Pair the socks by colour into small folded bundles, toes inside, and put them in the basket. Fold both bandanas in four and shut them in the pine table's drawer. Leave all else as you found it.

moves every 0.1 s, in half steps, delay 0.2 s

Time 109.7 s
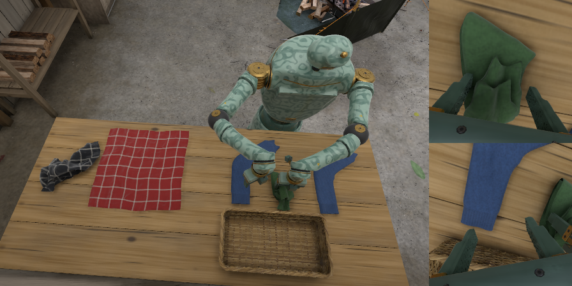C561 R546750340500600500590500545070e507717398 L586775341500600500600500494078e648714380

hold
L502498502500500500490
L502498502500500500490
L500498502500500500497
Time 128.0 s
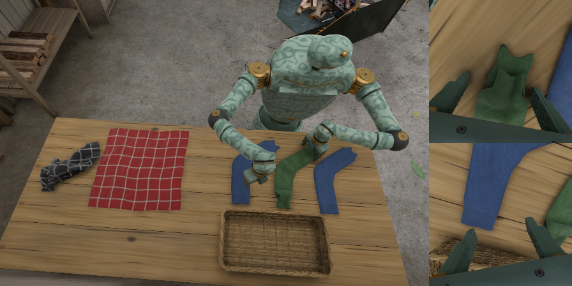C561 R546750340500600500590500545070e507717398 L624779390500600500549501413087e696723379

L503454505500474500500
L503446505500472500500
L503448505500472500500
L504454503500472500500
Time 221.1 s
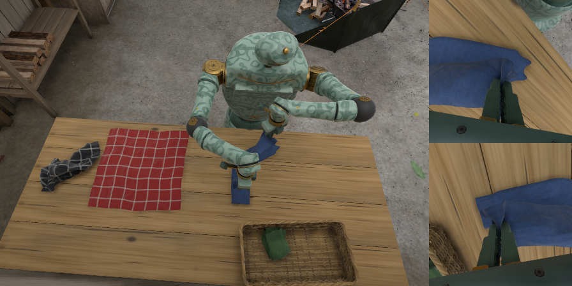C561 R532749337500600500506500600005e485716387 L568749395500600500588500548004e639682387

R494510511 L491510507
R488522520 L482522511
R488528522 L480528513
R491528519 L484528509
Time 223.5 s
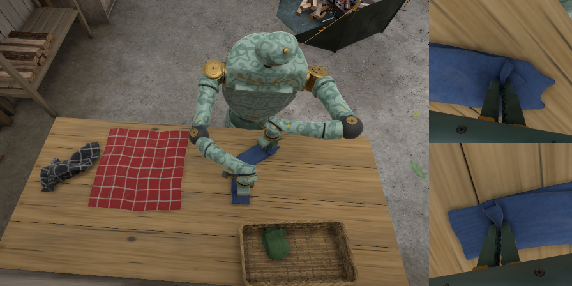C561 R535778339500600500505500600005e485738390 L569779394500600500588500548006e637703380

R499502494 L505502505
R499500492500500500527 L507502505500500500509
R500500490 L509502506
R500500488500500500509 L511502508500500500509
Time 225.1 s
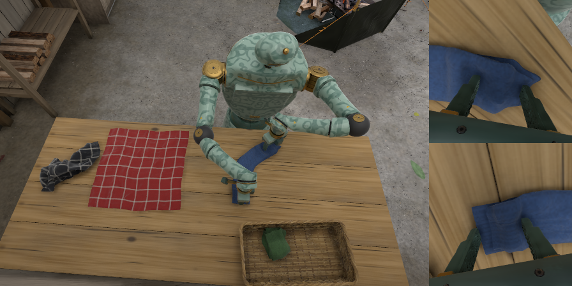C561 R534775332500600500506500600060e491734388 L575776398500600500587500549058e643699383

R500474500 L504472503
hold
hold
R500498500
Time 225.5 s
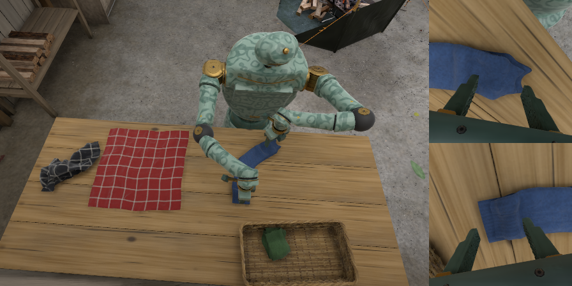C561 R534769331500600500506500600063e491730387 L576769398499600500588501548062e645694384

hold
hold
hold
hold
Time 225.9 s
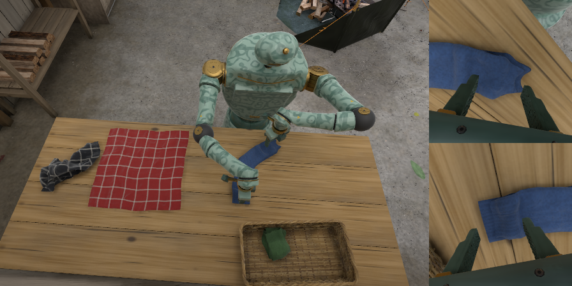C561 R534769331500600500506500600063e491730387 L576769398500600500588500548062e645694384

hold
hold
L500498500
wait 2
L500500500
hold
R487494502500500500496 L502504502500500500496
R465484504 L505508505498500502500
R444478507500500500494 L509512508497500504496
R436478507 L509514508497500504500
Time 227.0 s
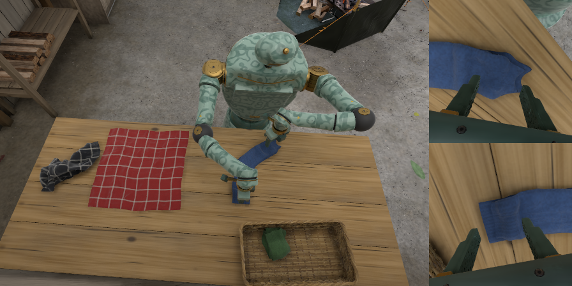C561 R531768331500600500506500600059e488730387 L577770398499600499588501548058e645695384

R438480506500500500497 L507516505497500504496
R438480506 L505516505497500504500e513522498
R438482506 L503514505499500504500
R436484505 L500514502
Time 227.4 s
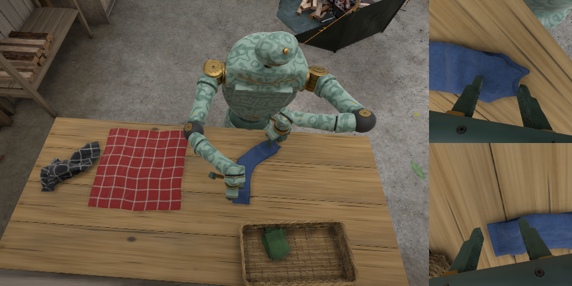C561 R518764333500600500505500600052e477728390 L578773399496600498588504548050e648698384

R436484507500500500496 L500514500
R436484507e463498516 L500514500
R436486507e465500516 L500514500
R436488507 L500514502
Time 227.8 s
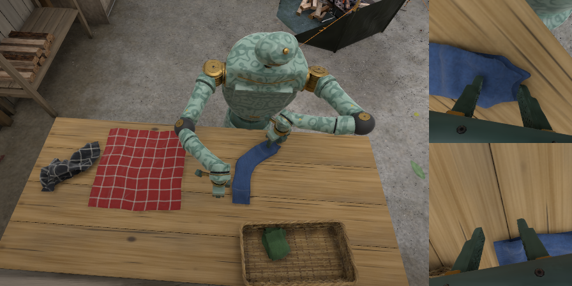C561 R506761334500600499506501600048e470727392 L578776399495600498588505548050e648701384

R434490507502500500496 L500514502
R432488505 L500512500
R448490505 L500510500
R475494504
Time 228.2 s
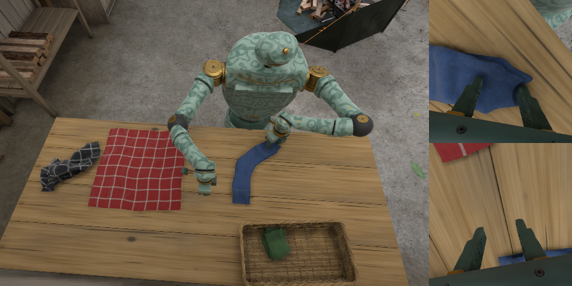C561 R492758335500600500505500600044e463726396 L578779399495600498588505548050e648703383

R494500501
hold
hold
L498506498498500502495
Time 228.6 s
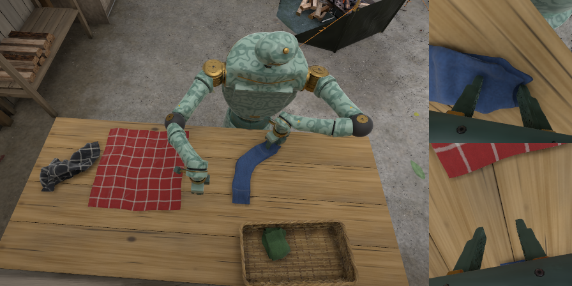C561 R487758335500600500506500600044e459725398 L578779399496600498588505548050e648704383

L494506497498500502490
L492506497
L490506496498498502494
L491506494497500504500
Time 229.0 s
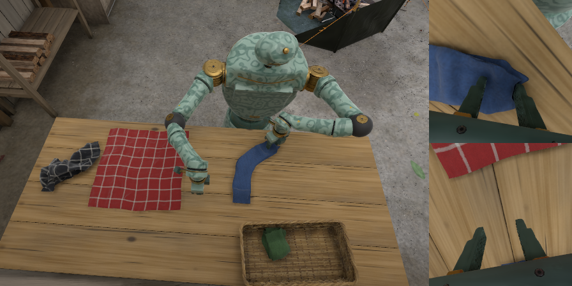C561 R487758335500600500506500600044e459725398 L577779399495600497588506548040e647704383

L493506495497500504495
L492506497
L492506497498500502494
L492506497
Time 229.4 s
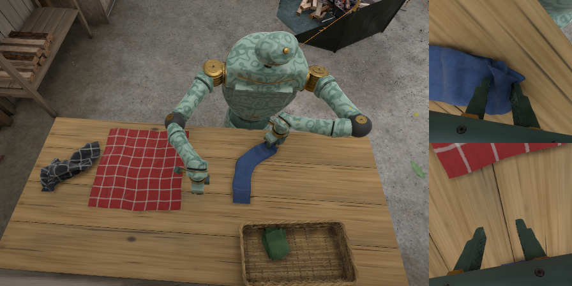C561 R487758335500600500506500600044e459725398 L576779398494600496587507548030e647704383

L494506497499500504495
L494506497
L494506497498500502495
L492506497498500502500
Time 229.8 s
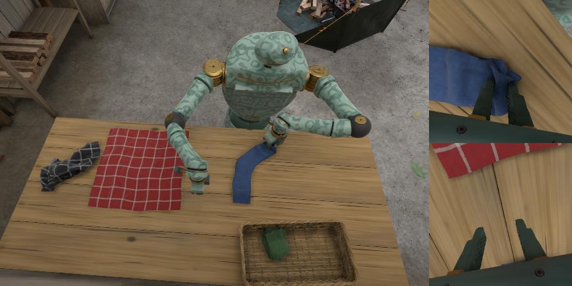C561 R487758335500600500506500600044e459725398 L575779397492600496587509548019e646704383

L494506497498500502495
hold
L498504500500500502497
L496504497499500504500
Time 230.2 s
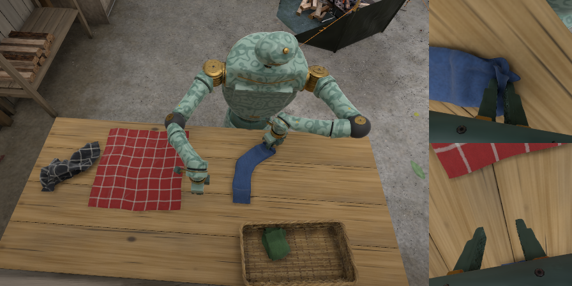C561 R487758335500600500506500600044e459725398 L574779397491599495587510548010e646705382

L498504500500500502497
hold
L500504502500500500500
hold
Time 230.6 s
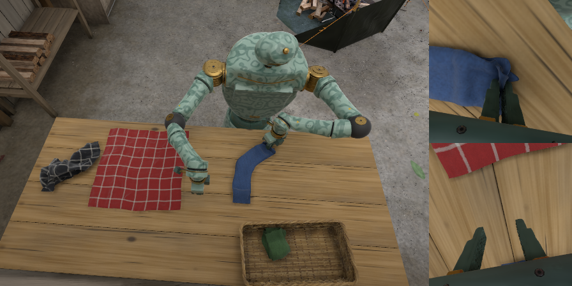C561 R487758335500600500506500600044e459725398 L573779397489599494587512548005e647705383

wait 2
L500504500
hold
L498500500500498498500
L498496500501498496500
L496488499503498496500
L494480499503498496500
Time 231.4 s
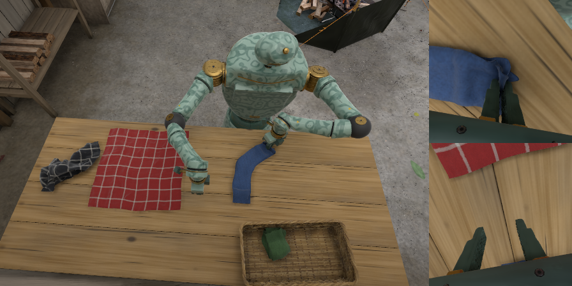C561 R487758335500600500506500600044e459725398 L573779396489599494587512548005e647705383

L492472499503498496500
L490468496503498494500
L489464496503496494500
L489462496
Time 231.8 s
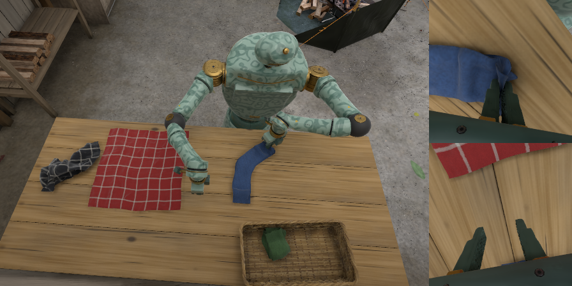C561 R487758335500600500506500600044e459725398 L572776396492600496586509550005e644701382

L492474499502498498500
hold
hold
hold
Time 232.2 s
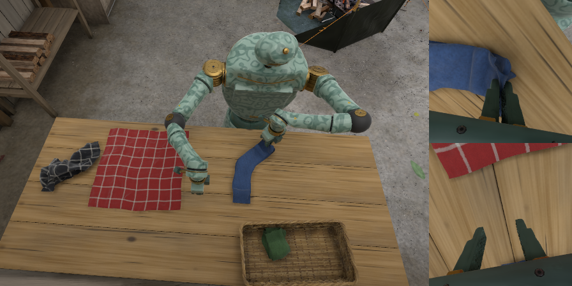C561 R487758335500600500506500600044e459725398 L570769395495600497586506551005e641695383

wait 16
L498496500
L487486494500496498500
L475472490501492496500
L468468486501490496500
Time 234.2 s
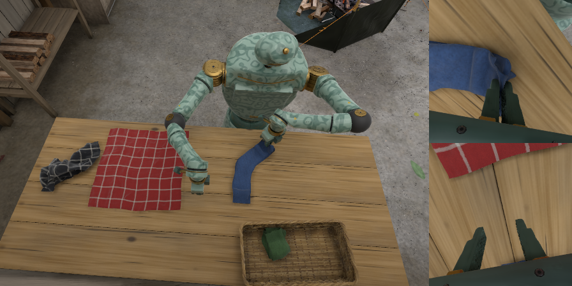C561 R487758335500600500506500600044e459725398 L570769395495600498586505551005e641695383

L466468484502490498500
L468472482502492498500e472488499
L470476483502492498500e470492499
L470482483501490496500e470490499
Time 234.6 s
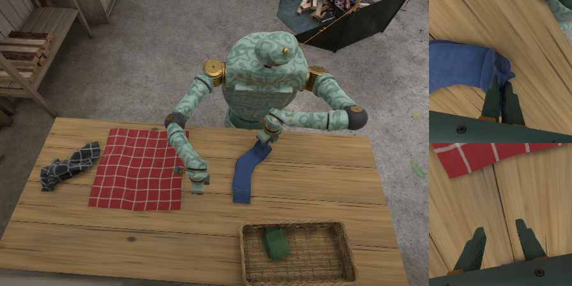C561 R487758335500600500506500600044e459725398 L563762391498600499582503557005e633690383

L471488481503490496500
L471492477505488497500
L473496477507486497500
L473496477507486497500
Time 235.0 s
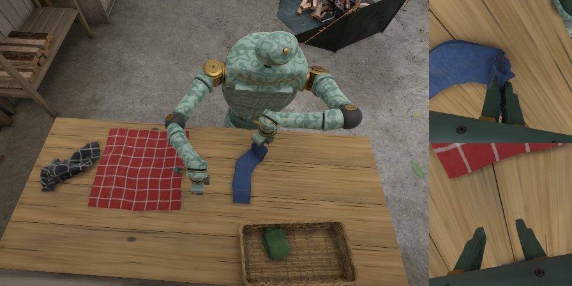C561 R487758335500600500506500600044e459725398 L557759388500600500578500562005e628688383

L473496477509486497500
L474496473509486497500
L476498474509486497500
L478498474507486495500
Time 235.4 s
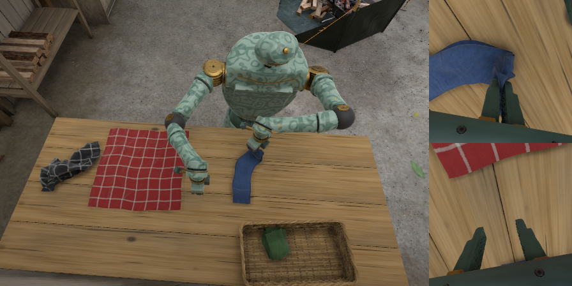C561 R487758335500600500506500600044e459725398 L551758382502600507571493570005e620689382

L482498475507486495500
L486500475507486497500
L490506478507486497500
L492512478505488495500
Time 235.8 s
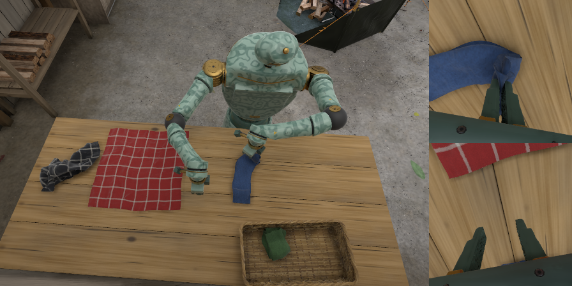C561 R487758335500600500506500600044e459725398 L547758377505599512564488576005e615690382

L492516478505488495500
L492518478505488497500
L491520480507488497500
L491520480507488497500
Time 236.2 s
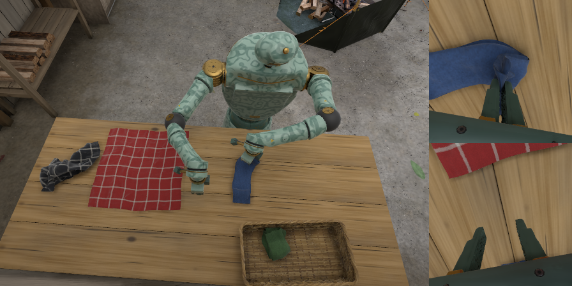C561 R487758335500600500506500600044e459725398 L545760372506598517556482581005e610693382

L491522482505488495500
L493524483503490496500
L493524483500490498500
L493526483500490498500
